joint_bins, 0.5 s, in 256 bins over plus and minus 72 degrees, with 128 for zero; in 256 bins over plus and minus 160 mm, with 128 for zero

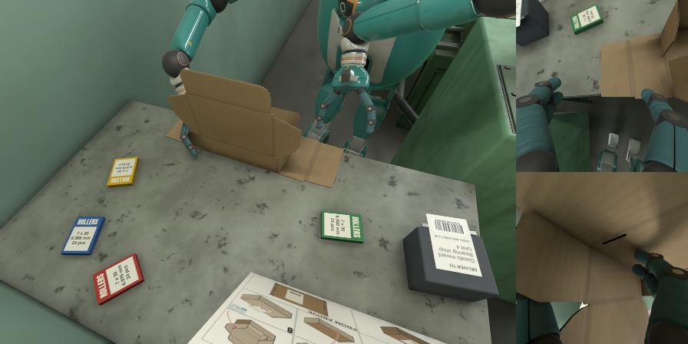R joints 61 55 -51 70 -73 50 32, 614 -207 828, 30 61 -73, -91 40 -4, 90, tips 0 -54 145, 12 53 146, -12 53 147. L joints 111 32 -108 129 -123 94 41, 396 96 885, 58 29 -76, 16 -96 -25, 116, tips 0 67 145, 12 -66 147, -12 -66 147. Torso joints 464. Base. Camera 920 217 1378, -45 -37 -81, -58 81 -5

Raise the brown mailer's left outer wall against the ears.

128 128 128 127 128 128 128 193 128 128 128 128 128 128 128 128 128 121 98 112 115 121 138 145 214 128 125 128 128 131 128 128 131 128 129 128 128 128
